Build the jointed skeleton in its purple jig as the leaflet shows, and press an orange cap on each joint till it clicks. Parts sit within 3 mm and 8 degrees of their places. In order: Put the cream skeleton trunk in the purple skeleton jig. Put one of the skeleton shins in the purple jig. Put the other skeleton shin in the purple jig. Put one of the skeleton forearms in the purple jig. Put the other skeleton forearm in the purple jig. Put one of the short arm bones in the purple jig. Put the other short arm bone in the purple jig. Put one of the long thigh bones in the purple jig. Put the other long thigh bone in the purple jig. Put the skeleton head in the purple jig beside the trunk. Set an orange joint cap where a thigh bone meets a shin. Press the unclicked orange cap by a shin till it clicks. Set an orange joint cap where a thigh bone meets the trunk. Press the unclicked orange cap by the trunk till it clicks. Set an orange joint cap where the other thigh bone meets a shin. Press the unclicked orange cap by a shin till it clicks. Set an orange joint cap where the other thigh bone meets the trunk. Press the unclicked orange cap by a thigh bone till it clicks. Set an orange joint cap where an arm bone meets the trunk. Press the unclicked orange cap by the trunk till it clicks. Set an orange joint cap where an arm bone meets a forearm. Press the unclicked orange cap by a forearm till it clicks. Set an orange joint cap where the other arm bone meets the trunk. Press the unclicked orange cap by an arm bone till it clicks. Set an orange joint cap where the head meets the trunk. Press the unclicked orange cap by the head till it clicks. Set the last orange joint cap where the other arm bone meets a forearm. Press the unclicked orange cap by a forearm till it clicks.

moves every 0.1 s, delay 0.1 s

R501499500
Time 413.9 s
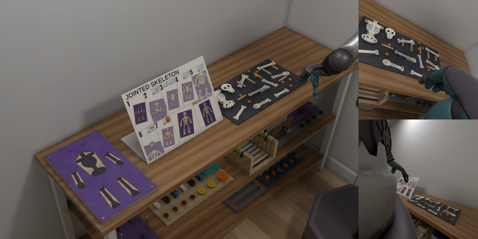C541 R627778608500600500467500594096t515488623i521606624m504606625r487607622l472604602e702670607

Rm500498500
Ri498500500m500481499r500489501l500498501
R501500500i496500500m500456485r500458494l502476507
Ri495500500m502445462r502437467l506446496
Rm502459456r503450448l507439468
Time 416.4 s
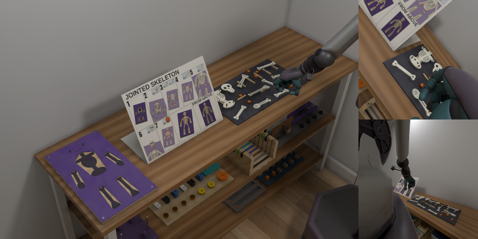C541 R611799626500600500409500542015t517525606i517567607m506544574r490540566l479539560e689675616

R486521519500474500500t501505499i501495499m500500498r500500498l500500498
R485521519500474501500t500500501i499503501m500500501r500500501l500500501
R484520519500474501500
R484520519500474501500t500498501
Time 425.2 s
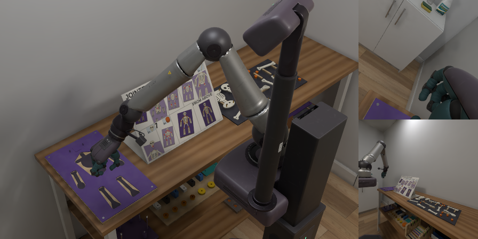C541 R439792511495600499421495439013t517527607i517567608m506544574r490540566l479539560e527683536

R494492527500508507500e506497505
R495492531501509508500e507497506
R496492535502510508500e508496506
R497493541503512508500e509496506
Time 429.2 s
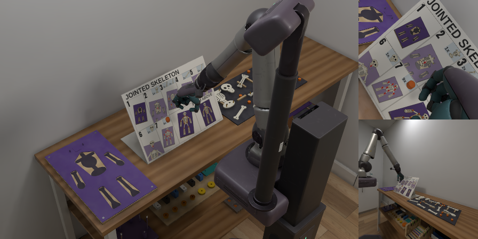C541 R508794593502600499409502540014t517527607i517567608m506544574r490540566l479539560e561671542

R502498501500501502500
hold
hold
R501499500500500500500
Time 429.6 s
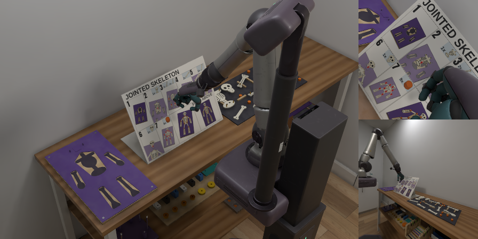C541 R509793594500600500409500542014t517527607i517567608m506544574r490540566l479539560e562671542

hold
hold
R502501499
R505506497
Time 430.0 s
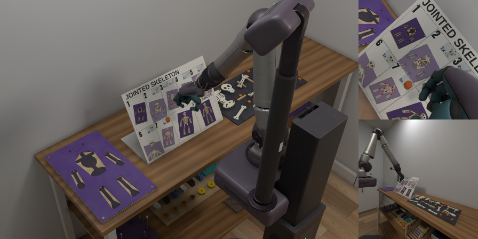C541 R509793594500600500409500542014t517527607i517567608m506544574r490540566l479539560e562671542

R510513494501498500500
R520525490501495500500
R529535488502490499500
R541542491503485499500
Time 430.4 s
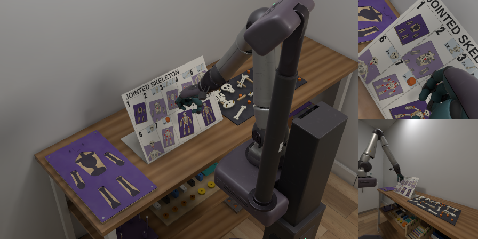C541 R511797593500600500408500540014t517527607i517567608m506544574r490540566l479539560e562671544

R549545497505481499500
R557542508505479499500
R560536518505478500500
R561527529505478500500
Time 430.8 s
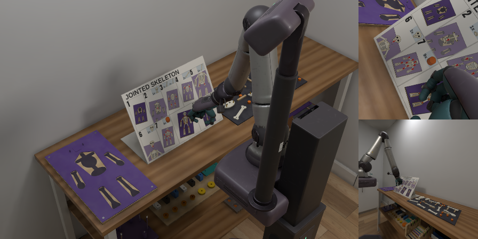C541 R525811591501600504403500522014t517527607i517567608m506544574r490540566l479539560e561677558

R561519536505478500500e513525540
R559512543505477500500
R557507548505477499500
R553504553504478500500
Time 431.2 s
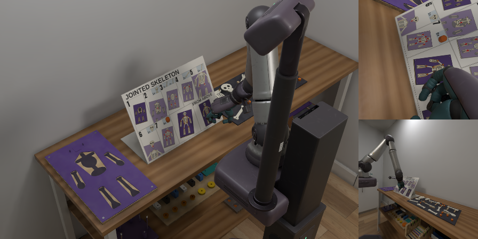C541 R544818603499599510400499498014t517527607i517567608m506544574r490540566l479539560e566685572

R547503558504478500500
R538504562504478500500e510534534
R529506566505478501500e507539536
R516508569505478501500
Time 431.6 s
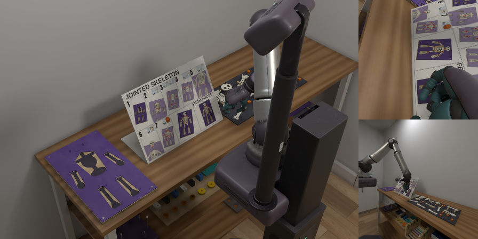C541 R559820621496599514404500473014t517527607i517567608m506544574r490540566l479539560e570694583

R505510571505478502500
R493511570505478502500
R484512566505479502500
R479511557504483502500
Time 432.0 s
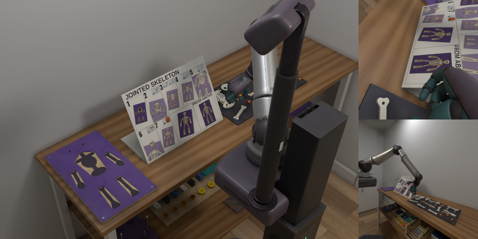C541 R562823644490598517413500450014t517527607i517567608m506544574r490540566l479539560e572709594

R478510547503487502500
R481507535502492501500
R485505525502495501500
R491502514
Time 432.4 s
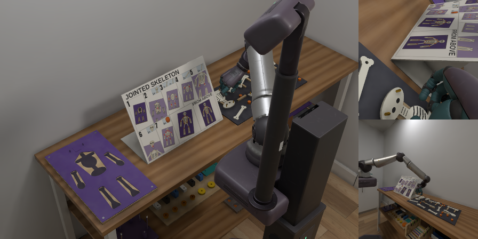C541 R556826661485597518423499436014t517527607i517567608m506544574r490540566l479539560e571725602

hold
hold
hold
hold
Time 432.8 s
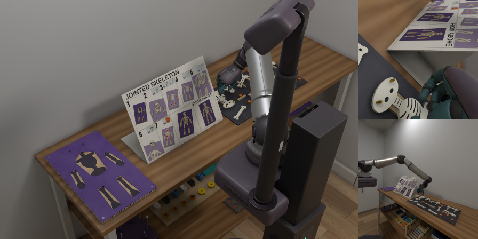C541 R553827665484597519424500435014t517527607i517567608m506544574r490540566l479539560e571729603

hold
hold
R499499499
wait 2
R499504496e495502500
R498509493
R497517490
R497522489500501500500
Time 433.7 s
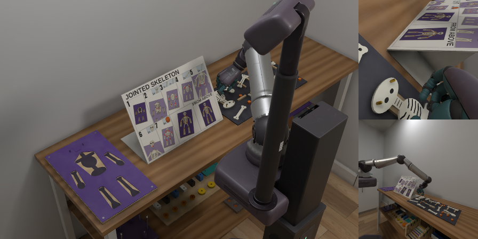C541 R553828664484597519424500435014t517527607i517567608m506544574r490540566l479539560e570729603

R498523490
R499522493
R499517496
R500512498
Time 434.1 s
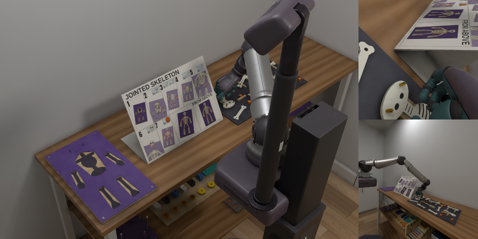C541 R552835662484597519424500435014t517527607i517567608m506544574r490540566l479539560e569731604

R500506499
hold
hold
hold
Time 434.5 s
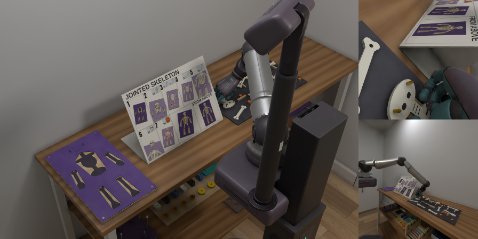C541 R552839661484597519424500435014t517527607i517567608m506544574r490540566l479539560e569734605

Rt500505500i500495500
hold
hold
Rt500502500i500495500
Ri500495500
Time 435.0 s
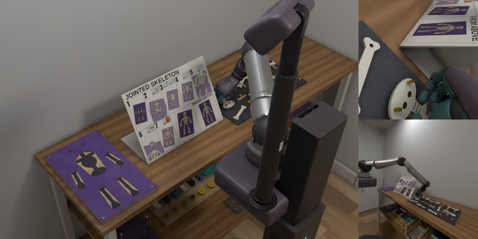C541 R552839661484597519424500435007t517531607i518563608m506543574r490540566l479539560e569734605

Rt500502500i500495500
Rt500499499i500499499
Rt501502498i501497498m500500498r500500498l500500498
R500499499t501503498m500500497r500500497l501500497
R500494499t501505498i501496498m500500497
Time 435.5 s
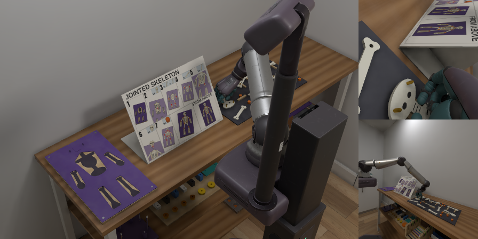C541 R552839661484597519424500435006t517531606i518560608m506543573r490540566l478539559e569734605

R501488498i500495498m500500497r500500497l501501497
R503478496499500499500t500505497i501494497m500500497r500500497
R507469491498500498500m500500497l500500498
R516465480495500496500m500500497r500500497l500500498
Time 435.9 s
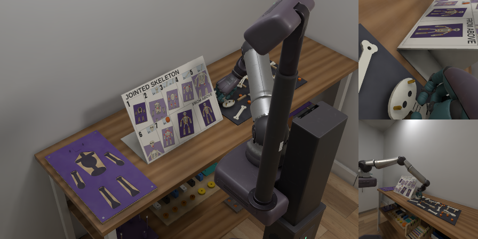C541 R552836661484597518424500435005t518532607i518560608m506544569r490540562l479540555e569731604

R526464469493500494500e496463486
R535468459492500493500i501493497m500500497r500501497l500501498
R540471453491500492500
R540475452491500492500
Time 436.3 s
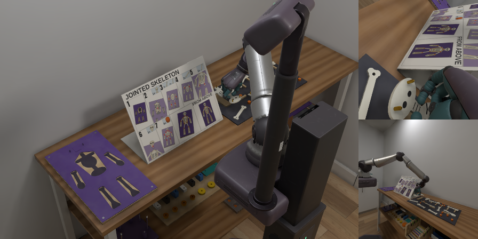C541 R559825653490599513424500435005t518532606i519560608m506544566r490540559l479540553e569720600

R538478455491500493500m500501498r500501498l500501498
R530481464493500494500e499479488
R521483475494500496500
R508488488496500497500t500505498r499502499
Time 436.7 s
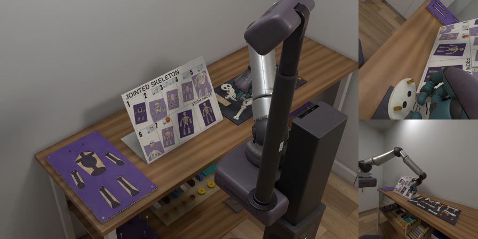C541 R572818639498600504424500435005t518532607i519560608m506544563r490541556l478541551e570710595

R500492498
R497497502
hold
R499499501
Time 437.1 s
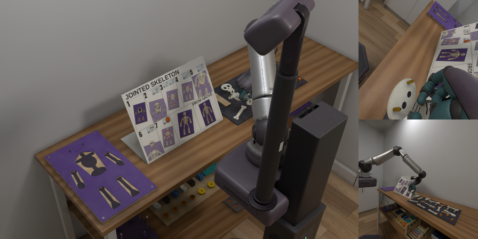C541 R574815636500600500424500435005t518532607i519560608m506545563r490543556l478542551e569708594

hold
hold
hold
B500495500
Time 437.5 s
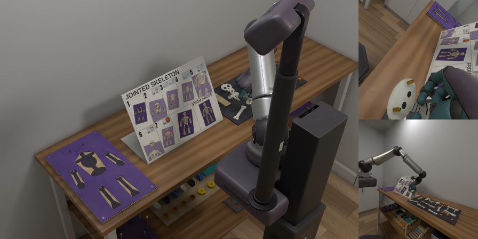C541 R573815637500600500424500435005t518532607i519560608m506545563r490543556l478542551e569708594

B499483500
B499467501
B499456501
B499454501
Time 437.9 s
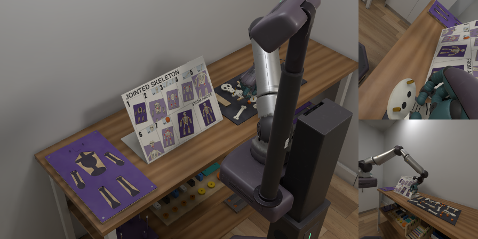C541 R580815642501600500424501435005t518532607i519560608m506545563r490543556l478542551e574708598

B499461501
B499476501
hold
hold
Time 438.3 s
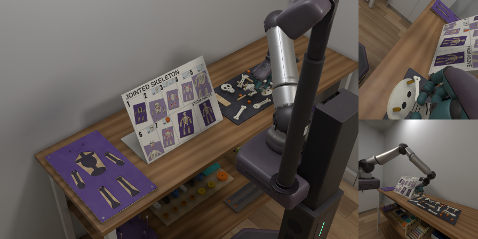C541 R592815652500600500424500435005t518532607i519559608m506545563r490543556l478542551e587708608

hold
hold
hold
hold
